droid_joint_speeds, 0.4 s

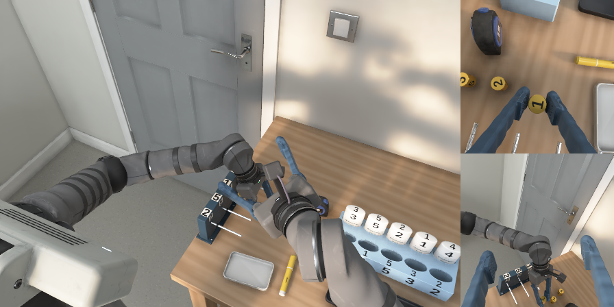R joints 69 38 -43 136 -128 70 -17, 433 38 1243, 38 87 -32, 89 -24 39, 124. L joints 49 34 -53 91 -139 89 -52, 595 112 836, 18 -42 -89, -93 -37 -1, 24. Camera 70 -293 1822, 46 50 -74, 71 -70 -3

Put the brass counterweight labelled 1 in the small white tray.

[0.00, 0.00, 0.00, 0.00, 0.00, 0.00, 0.00, 0.00, -0.26, 0.13, -0.06, 0.78, -0.33, 0.11, 0.55, 1.00]
